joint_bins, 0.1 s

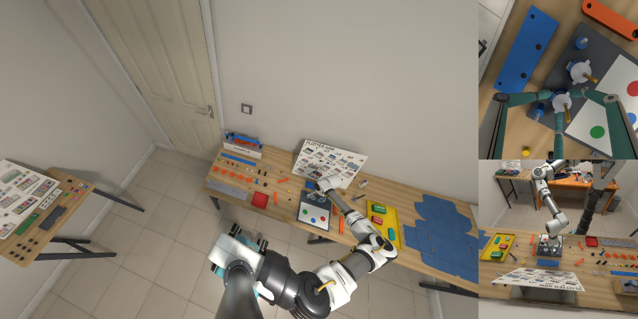R joints 68 45 -95 87 74 -69 -143, 595 -288 834, 0 0 -100, -99 -16 0, 33, tips 0 -21 198, 20 13 199, -20 13 199. Torso joints 487. Base. Camera 36 23 1995, 44 24 -87, 47 -88 0

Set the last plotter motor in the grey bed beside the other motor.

128 128 128 128 128 128 128 41 128 121 129 141 133 132 115 132 132 128 128 128 128
